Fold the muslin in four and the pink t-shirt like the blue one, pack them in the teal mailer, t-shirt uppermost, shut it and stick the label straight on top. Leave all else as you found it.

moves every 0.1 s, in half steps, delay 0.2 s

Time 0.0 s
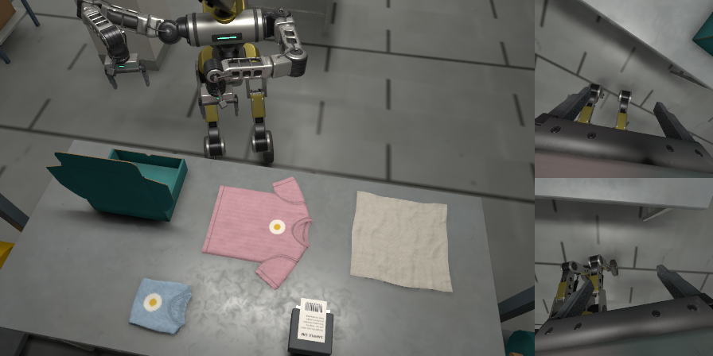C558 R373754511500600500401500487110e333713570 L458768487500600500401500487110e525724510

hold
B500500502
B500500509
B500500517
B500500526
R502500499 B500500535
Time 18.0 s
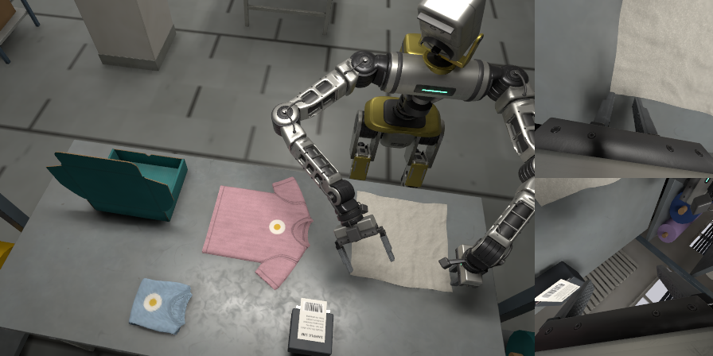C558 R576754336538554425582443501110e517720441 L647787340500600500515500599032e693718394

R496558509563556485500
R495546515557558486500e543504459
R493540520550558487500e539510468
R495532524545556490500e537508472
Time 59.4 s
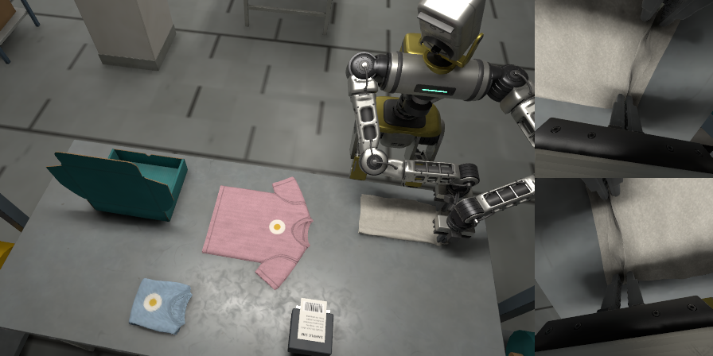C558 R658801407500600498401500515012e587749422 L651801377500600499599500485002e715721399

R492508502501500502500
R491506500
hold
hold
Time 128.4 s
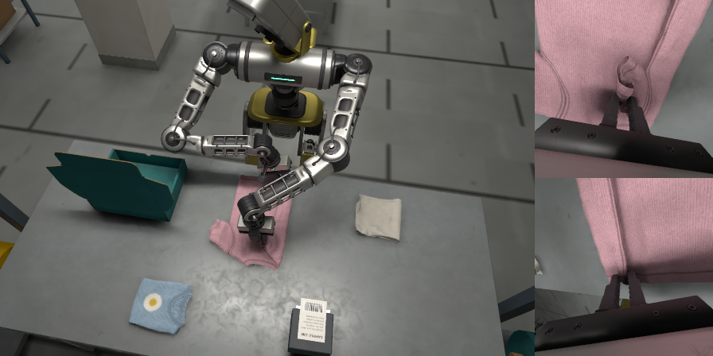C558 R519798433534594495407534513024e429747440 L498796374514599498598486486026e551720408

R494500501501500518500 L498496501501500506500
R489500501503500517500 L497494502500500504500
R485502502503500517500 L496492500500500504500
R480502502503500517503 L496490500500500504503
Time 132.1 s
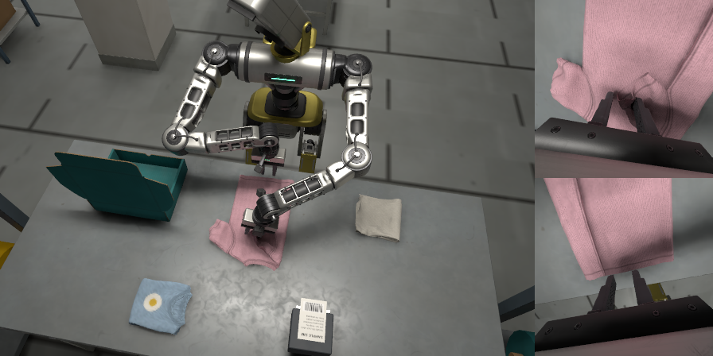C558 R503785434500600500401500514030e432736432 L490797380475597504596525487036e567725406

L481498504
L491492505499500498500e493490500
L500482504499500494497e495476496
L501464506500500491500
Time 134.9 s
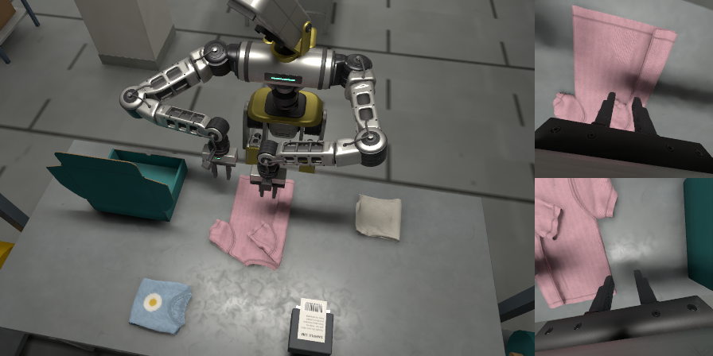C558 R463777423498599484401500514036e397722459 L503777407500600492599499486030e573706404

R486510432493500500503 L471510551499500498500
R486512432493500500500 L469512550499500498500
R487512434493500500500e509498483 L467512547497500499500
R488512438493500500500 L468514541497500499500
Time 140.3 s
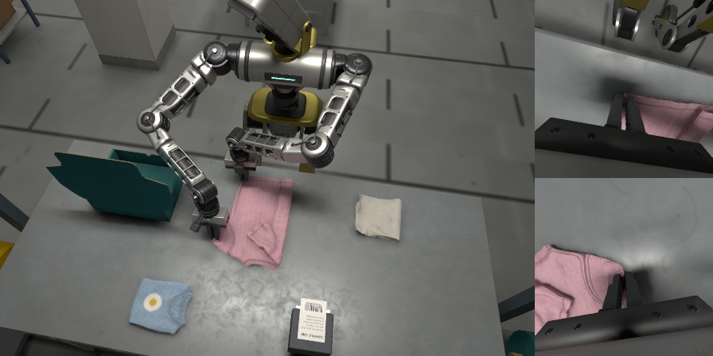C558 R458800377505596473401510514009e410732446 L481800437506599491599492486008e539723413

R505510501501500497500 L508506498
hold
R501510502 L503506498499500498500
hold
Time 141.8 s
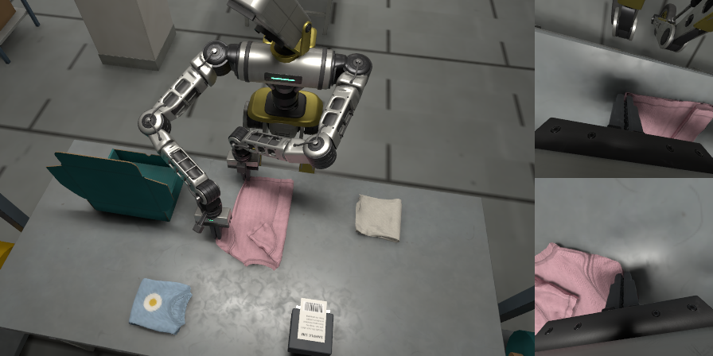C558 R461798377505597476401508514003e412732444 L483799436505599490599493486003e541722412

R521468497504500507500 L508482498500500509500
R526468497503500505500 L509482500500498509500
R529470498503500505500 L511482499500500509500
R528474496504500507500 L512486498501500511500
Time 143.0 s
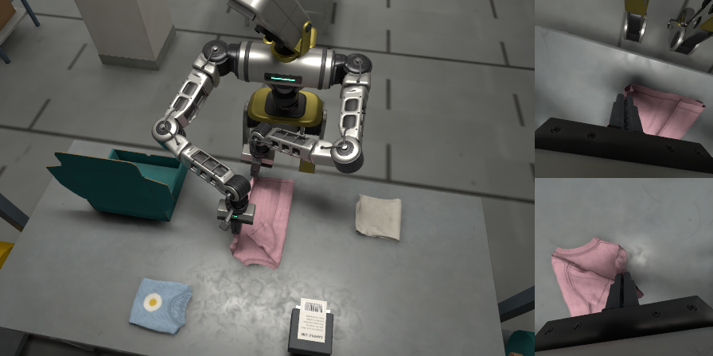C558 R479782374491598484401493514003e429725429 L491790435483598494598516486003e562718405

R534506495501500506500 L515502498501500511500
R535510496501500506500e538494483 L515504498503500510500
R535512496501500506500e539496484 L515508498503500510500
R534516495500500504500 L515510498501500511500
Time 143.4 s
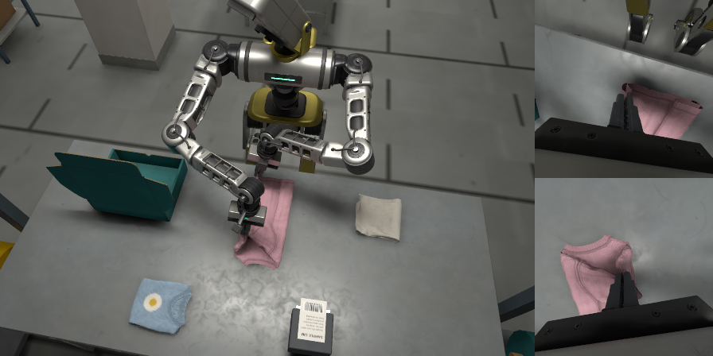C558 R485782373486598485402488514003e435725427 L494790435476597495596523486003e568718405

R535520496502500503500 L515510498501500511500
R532520496503500505500 L514510497500500509500
R530520497501500506500 L512510498501500511500
R529520498500500504500 L512510498501500511500
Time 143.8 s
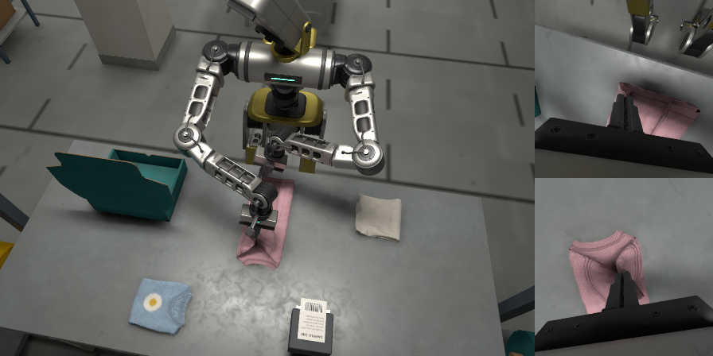C558 R493786372482598487402484514003e446726423 L497792434468595496594531487003e577721406

R529520498502500503500 L511512499500500509500
R526522497 L511512499500500509500
R526522497501500502500 L511514499501500511500
R523524496502500503500 L509514500501500511500
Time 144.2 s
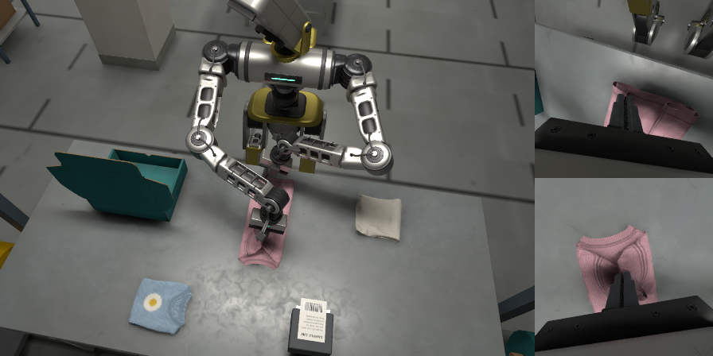C558 R499791372479597488403481513003e455728423 L500795434461592497592538487003e584724407

R520524498 L509514500502500508500
R512516500 L504510500
R504504500
R502498499500500500500
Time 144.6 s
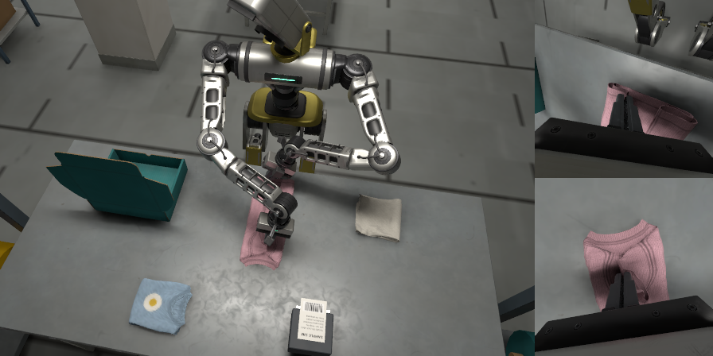C558 R504795371478597489403479513003e461730423 L502797434456590498589543487003e589726409

hold
R500500500
hold
hold
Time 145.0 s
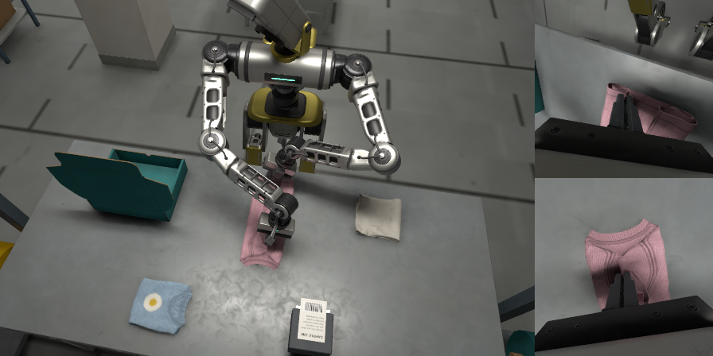C558 R504795371478597489403479513003e461730423 L501797434456590498589543487003e589726409

R502500499499500498500
R503498498500500496500 L500500500499500503500
R503498498500500496500
R503498498500500496507 L500500500500498500510
R503498498500500496500 L500500500499498494506
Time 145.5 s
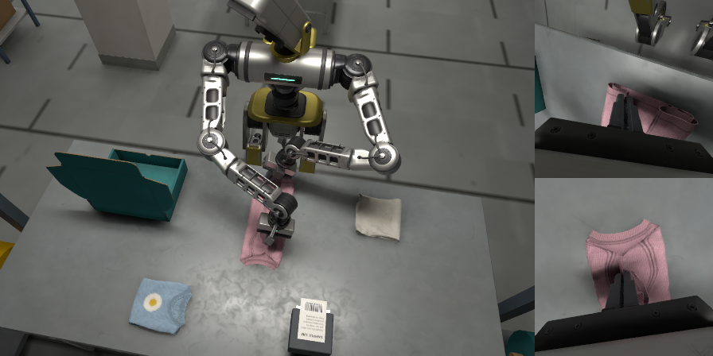C558 R504795371480597489403481513003e461730423 L501797434455589497589544487003e590727409

R503500498499500494508 L503500501498500485505
R506500499499500494500 L504500500496500481500
R506498499499502494508 L503500498496500481507
R504498500499500494500 L504502500498500480500
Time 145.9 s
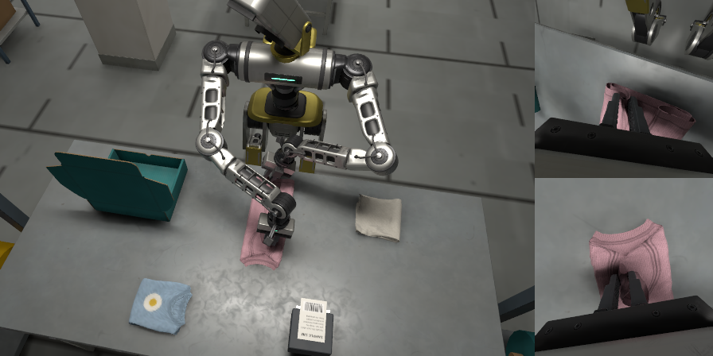C558 R505795371484598488402485513018e459730423 L502797434463593496592536487016e585725408

R503498501499500494500 L504500500498500480500
R503498501499500494500 L506500499497500483500
R503496501500500496500 L511500499498500485500
R500492500500500496500 L515502498497500483500
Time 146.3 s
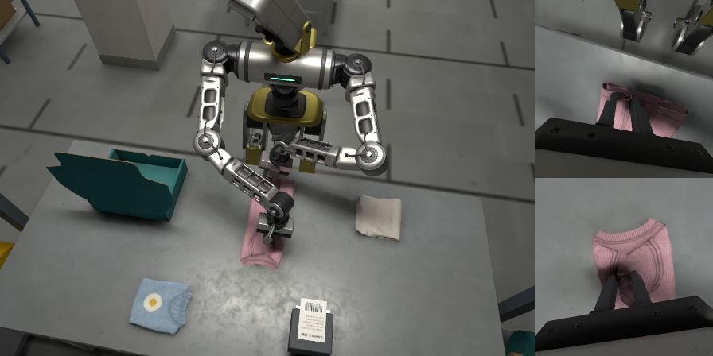C558 R506794371488599488401490514026e457731423 L503797433476597494596523487023e577723406

R500488500500500496504 L517502497497500483503
R500488500500500496500 L519502496498500485500
R503488501500500496500 L523502496498500485500
R503488501500500496500 L523502496497500483500e482484497
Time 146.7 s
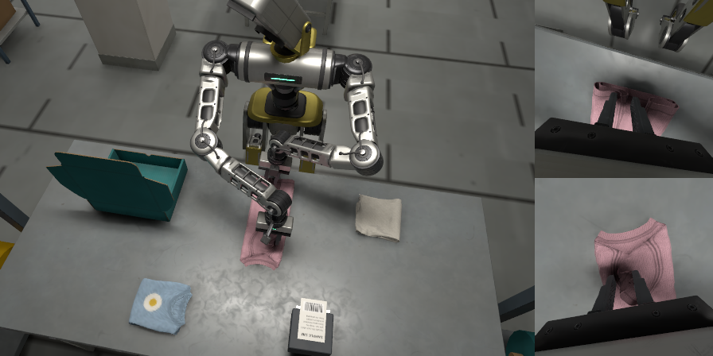C558 R506792371492599488401493514030e455730423 L506798433488599493598511486026e574721405

R501488502500500496500 L521498497498500485500
R496488505498500492500e477492499 L520492498499500489500
R492486507499500489505 L519482496
R482486508498500488500 L518468495
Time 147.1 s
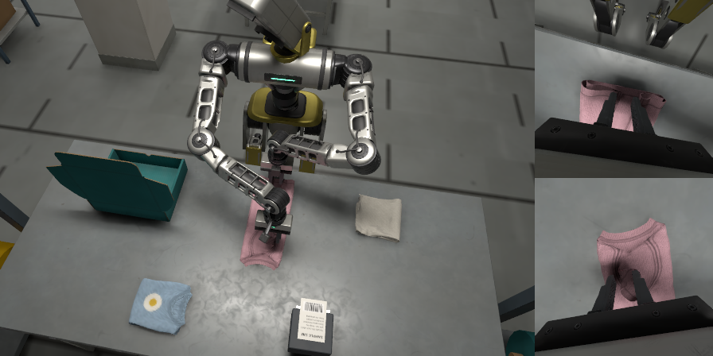C558 R506790371496599487401498514030e452729423 L511797432498600491599501486026e571717405

R475488512498500488500 L518454495500500500503
R469486515498500488500 L518444495
R468486516499500489500 L518444495
R478492510500500493500 L511464496
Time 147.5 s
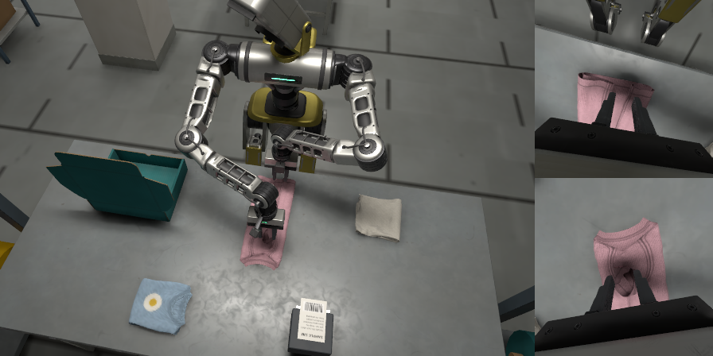C558 R501786374505599485401507514035e441730426 L515788431499600491599500486029e577711404

hold
hold
L500500500
R498500501500500500494
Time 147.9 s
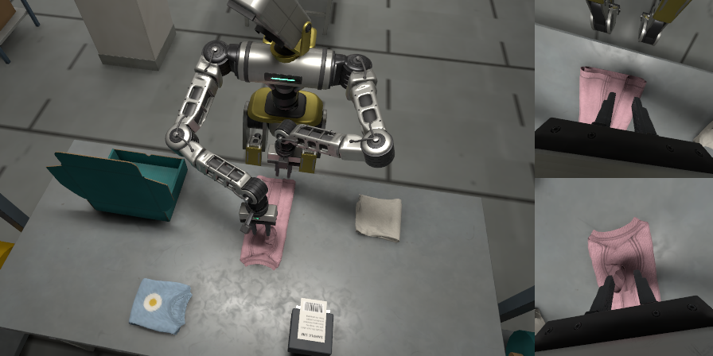C558 R498785375508599485402510514035e437730427 L516783431499600491599500486029e579708404

R488506502
R475510505500500500489
R471514505
R475514505500500500492
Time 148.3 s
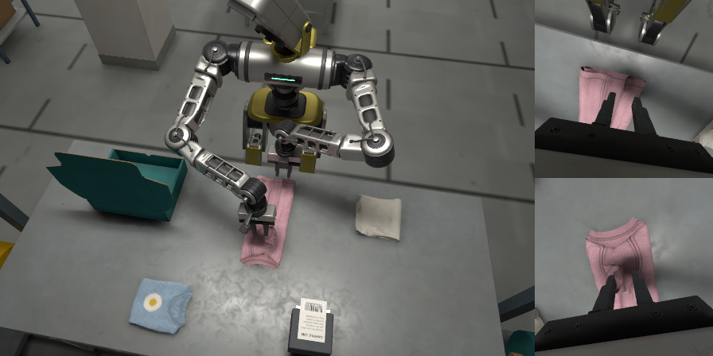C558 R496786376508599485402510514022e435731428 L516783431499600491599500486029e579708404

R484516504
R489520504
R496524505
R500526504
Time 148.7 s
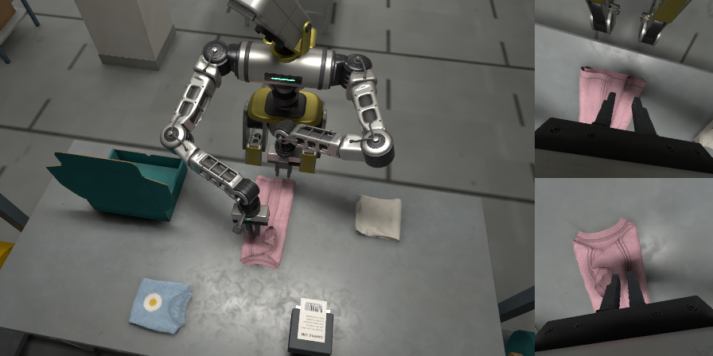C558 R492789376508599485402511514014e432732430 L516783431499600491599500486029e579708404

R500526504
R500522504
R508514502499500503500
R516506500
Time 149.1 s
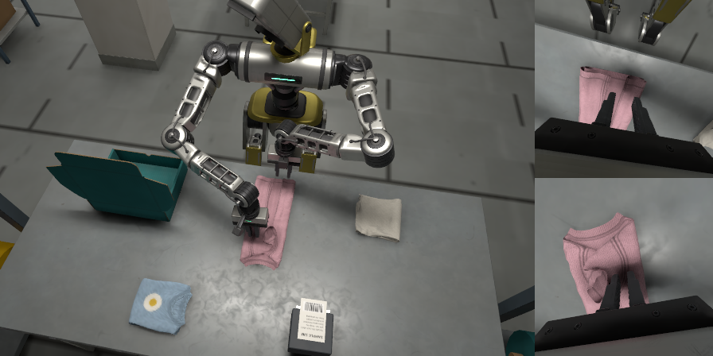C558 R492795378508599485401510514014e432735431 L516783431499600491599500486029e579708404

R527502499501500502500
R533500497502502503500
R539500496500500504500
R536500495
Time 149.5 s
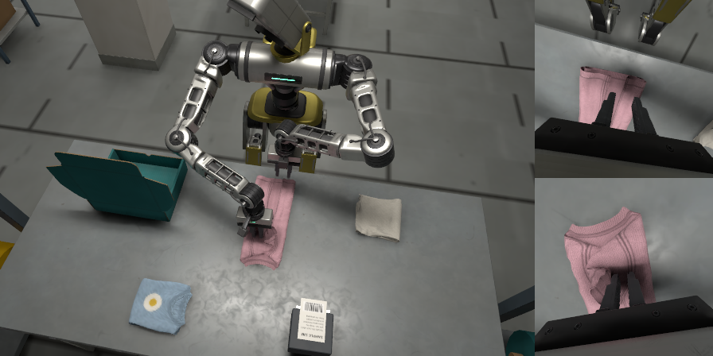C558 R497796377506599486401508514014e437735429 L516783431499600491599500486029e579708404

R536500495e533492486
R536500495e534494487
R537500497
R536500498
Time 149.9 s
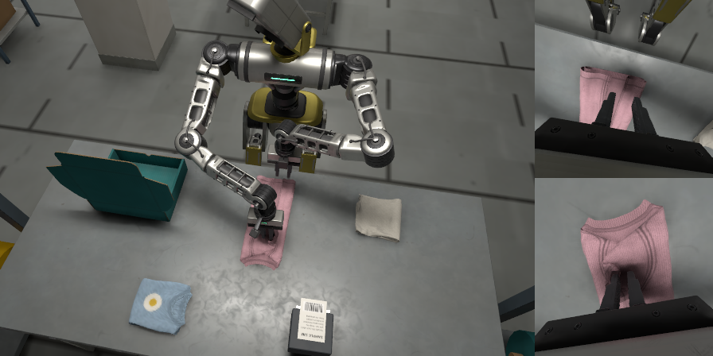C558 R505796376505599485401507514014e444734427 L516783431499600491599500486029e579708404

R529500498
R521498497500500500504
R511492499499496503500
R502482499500490504505
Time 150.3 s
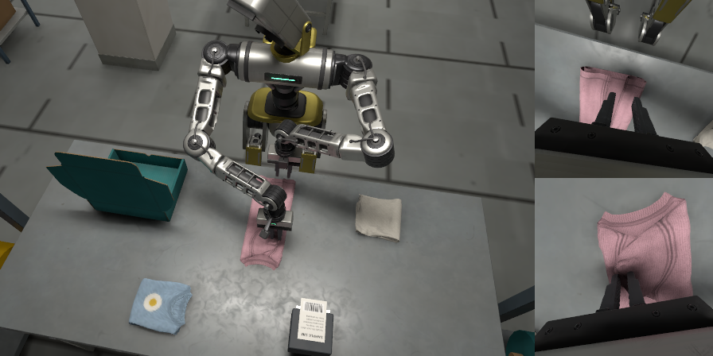C558 R511796376505599486401507514016e450735426 L516783431499600491599500486029e579708404

R496468498500488504500
R495456496500488504504
R492446493500488504500
R490444494500488504500
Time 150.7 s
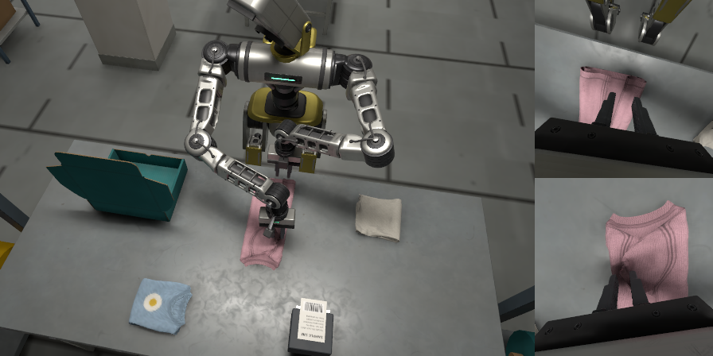C558 R511790375503599486400504506025e451731424 L516783431499600491599500486029e579708404

R492464498
hold
hold
R502500499
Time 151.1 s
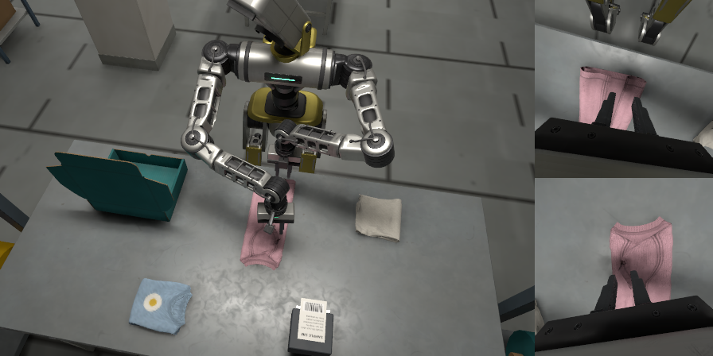C558 R510782375501599486400502501025e449728423 L516783431499600491599500486029e579708404

R498498501500498500500 L502498496501498502500
R479492503501488502500 L521490481501488502500
R459486505501480502503e459488505 L541480467502476503500
R452484504499476503500e451484507 L548476459501470506500
R454486503499476503500e455488510 L546476455501468506503
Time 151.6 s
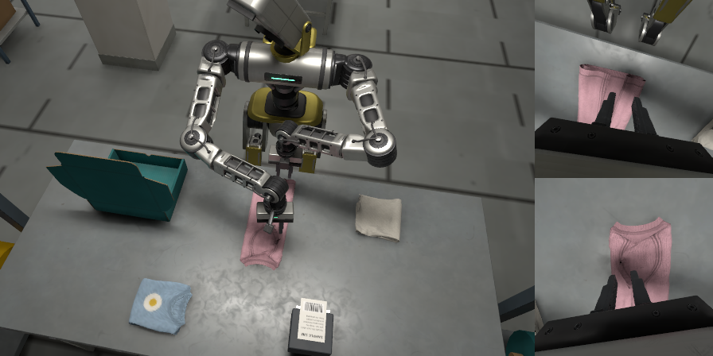C558 R507781375502599486400501495025e445726424 L520782428498600491600501492029e586706405

R455488502501476502500e459488509 L541478456502470503500
R456488504502476503503e464488509 L536482454502470503500
R460490502502474503500 L532484454502470503500
R463492500501474502500 L527486455500470504500
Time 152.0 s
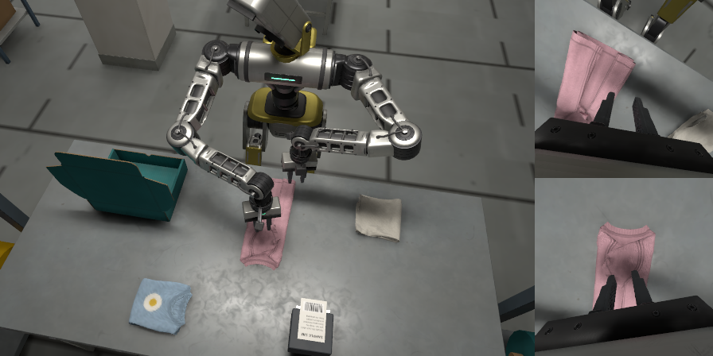C558 R497778376503599486403500477031e436724426 L529777419496600492599505515032e601703410

R468494500501476502500 L520490454500468504500
R471494498501476502504 L514492453502468503500
R477496497501476502500 L508494454502470503500
R482498497501476502500 L501496453502470503500
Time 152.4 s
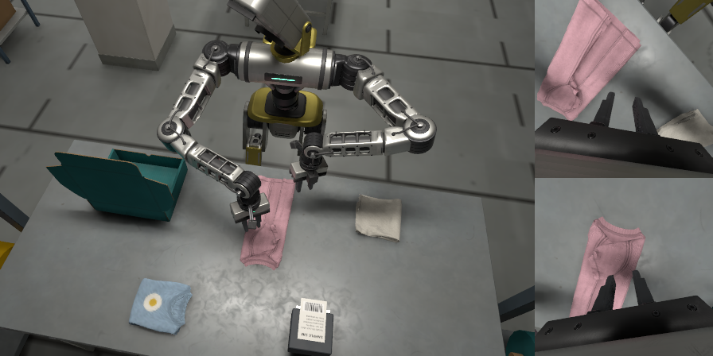C558 R489776376503599488409498459035e430722428 L534774409494600492592508538032e608703414

R485500495501472502500 L494500453503470505500
R488500491501470502500 L488502454505470504500
R490502490502470499500 L482504453505470501500
R490504487502470499500 L478504450505470501500e470500485
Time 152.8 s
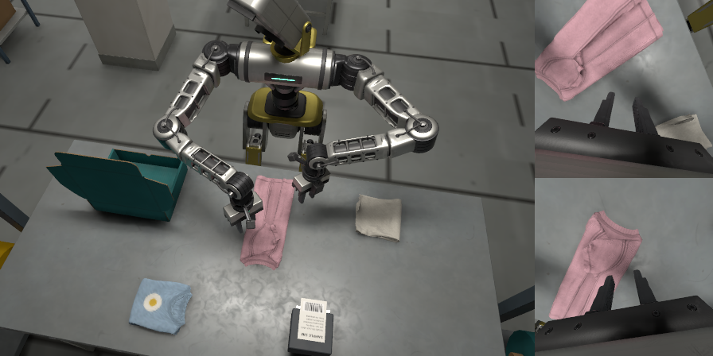C558 R486776375504599489417497444035e429722428 L535773400493599493582510556032e608703414

R488506484502470499500 L475506448506470503500e468502484
R490506483502468499500 L474508446506470503500e463506484
R492508482502468499500 L472512447506470503500
R492510482502470499500 L470512448505470501500
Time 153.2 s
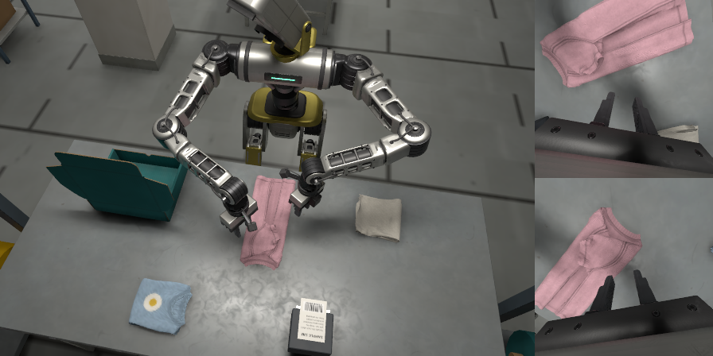C558 R483777372507599492434499425035e429721428 L530774387492600496565508575032e600705410

R494508481502470499500 L470510448505470501500
R494512481502468499500 L470512448506470503500
R495512480502468499500 L471516450506470503500
R496514481502470499500 L473518453505470504500
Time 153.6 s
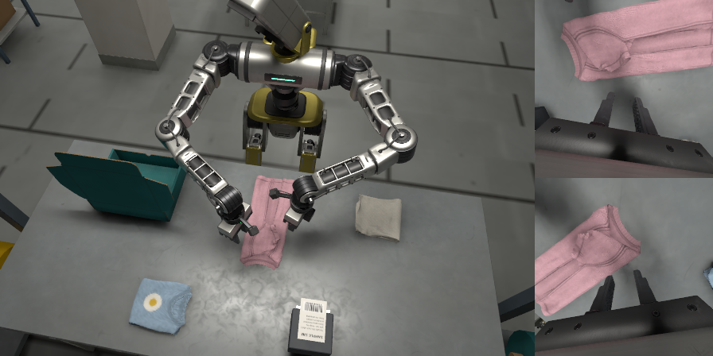C558 R482779368510599496454501411035e432722427 L523777376491600500546504589032e591708406

R499520482502476499500 L476522454505476501500
R502526483502482499500 L477528456505482501500
R503534482502484499500 L478538457504484500500
R505542481502484499500 L480544456504486500500
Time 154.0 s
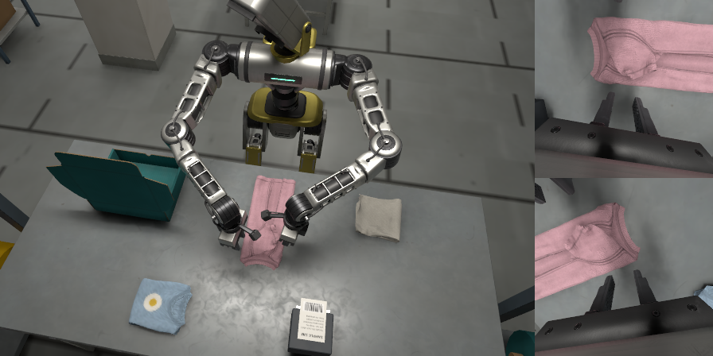C558 R481782364511599499473503404035e438723425 L518781366489599503528500596032e580713405

R510548481502484499500 L480552456504486500500
R510548481501486497500 L482552460504486500500
R507530489501492497500 L489534476503492501500
R502510496
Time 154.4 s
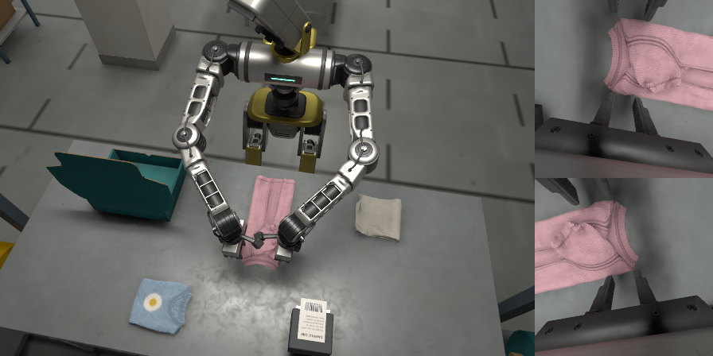C558 R482790360512599502483504402035e445726423 L514790357489599506518496598032e569719405

hold
hold
R496506498501500502503 L498506497499500498505
R495512496501500502506 L497512495501498497508
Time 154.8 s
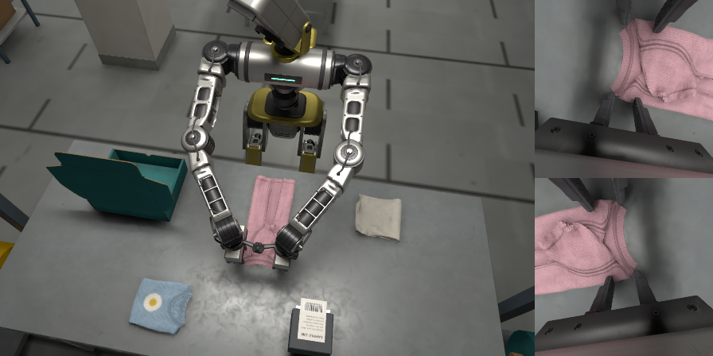C558 R483794359513599503487505401035e450727423 L512794355488599507515495599032e562722406

R498516497501500502500 L497516495
R497516495501500502504 L499516494502500499503
R499516494 L499516494
R499514494501500502500 L498514497499500498500
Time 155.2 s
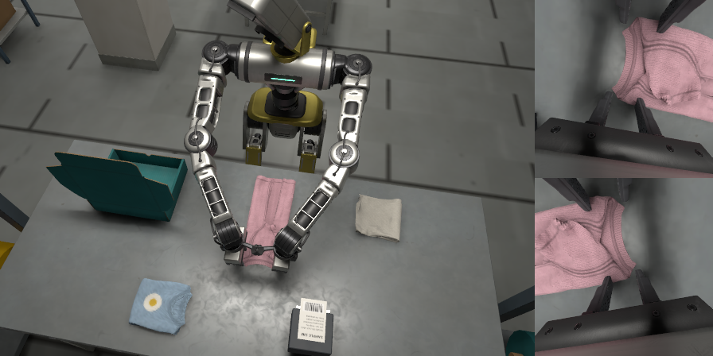C558 R483797358512599504487506401045e454728423 L512797354490599507514494599044e556724408

R499508498
R500502500
hold
L499502498
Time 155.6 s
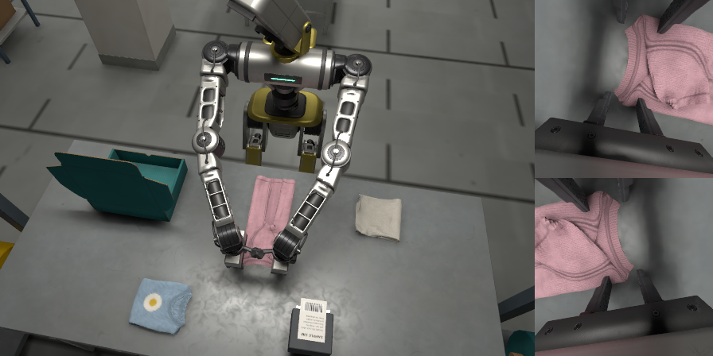C558 R482799357511599505487506401045e458728422 L512799353490599507514494599043e553725409

hold
hold
hold
R500504500 L500502500
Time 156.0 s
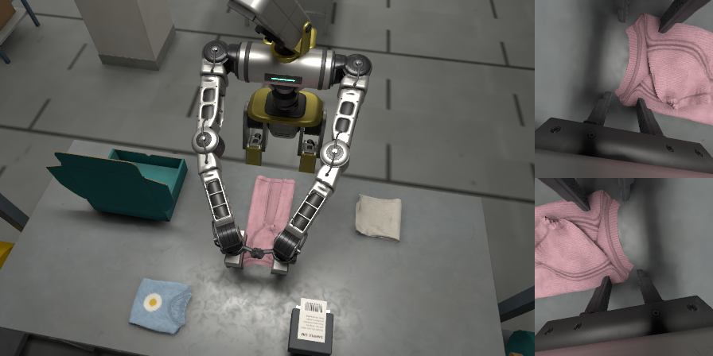C558 R482799357511599505487506401045e458728422 L512799353491599507514494599043e552725409

R500508500 L500504500
R503512501 L498506501
R503512501
R503512501 L500504500
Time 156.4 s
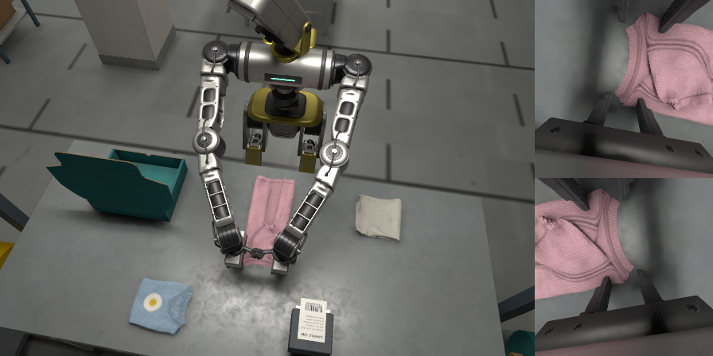C558 R482800357511599505487506401044e459729422 L512800353491599507514494599043e552726409

hold
L499506498
L499508498
R501510502
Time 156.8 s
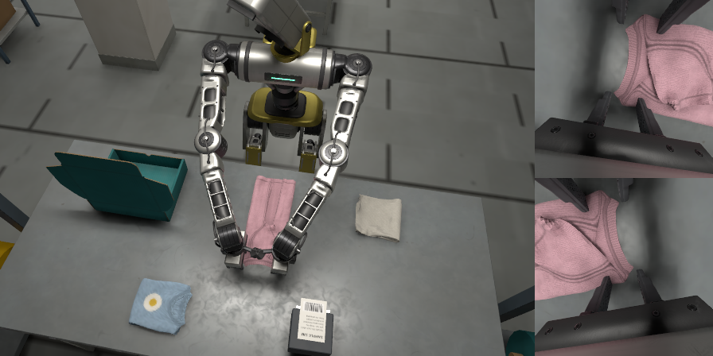C558 R482800357511599504487506401044e459729422 L511800353490599507514495599043e551726409

L500508500
hold
hold
hold
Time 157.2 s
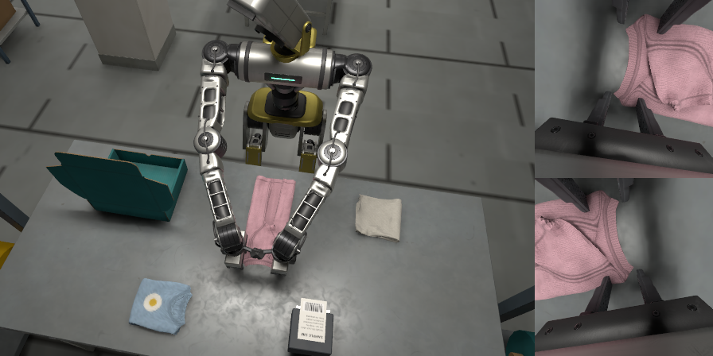C558 R482800357511599504487506401044e459729422 L511800353490599507514495599044e551726410

R501508502500500500495 L500510500500500500495
R502510503 L501510502
R503510505502500499493 L500508504502500499494
R501508506 L501508506
R501510506502500499495 L500508504500500500496
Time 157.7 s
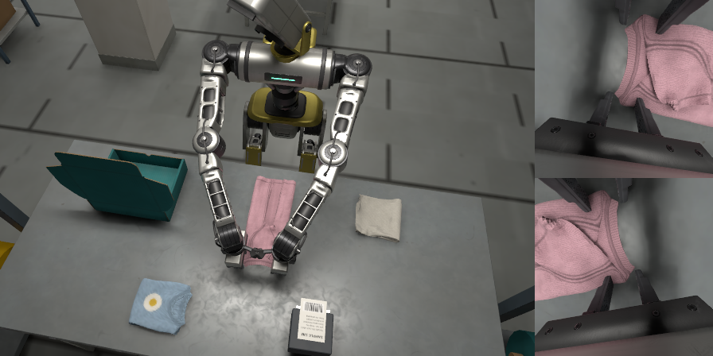C558 R483800358511599504487505401034e458729423 L512800354491599507514494599033e551726409

R501510506 L501508506500500500500
R501510506501500502495 L501510506500500500494
R500508509 L501510506502500499500
R501510506502500499495 L503510505502500499495
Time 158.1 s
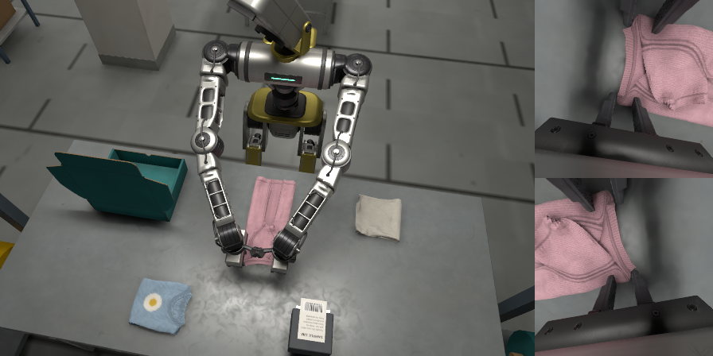C558 R483800359511599505487507401024e456729423 L512800355491599508514494599023e555726408

R500510507 L502510508
R500510507503500501494 L501510506503500501495
R500510507 L502508508
R500510507503500501496 L501510506502500499495
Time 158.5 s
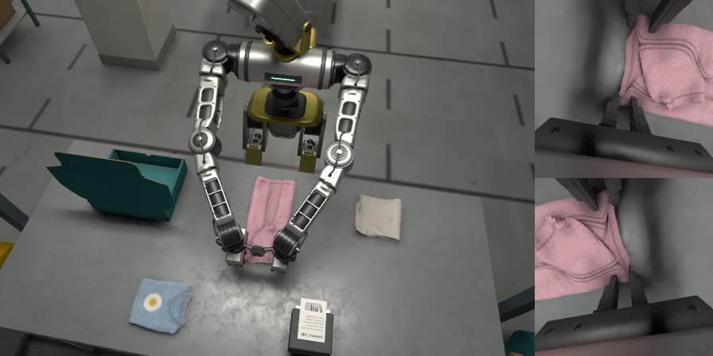C558 R483800360511599505487507401019e454730423 L512800356491599508514493599018e556726408

R500510509 L502510508502500499500
R500512509503500501495 L502510508503500498495
R500512509504500500495 L502510508
R500512509 L502510508
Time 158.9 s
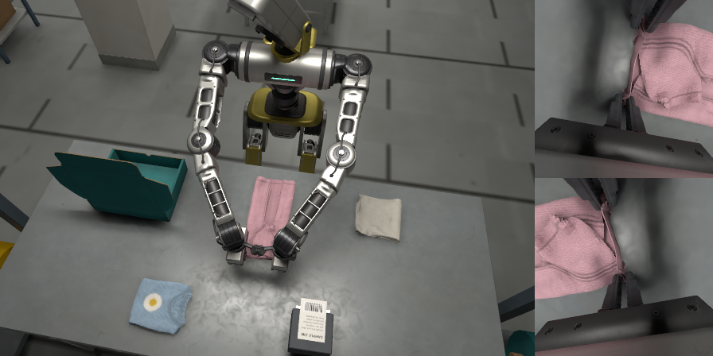C558 R483800361511599507487508401004e453730423 L512800357491599510514492599004e557726408

hold
L502510503502500499500
L501510502502500499490
L501512502
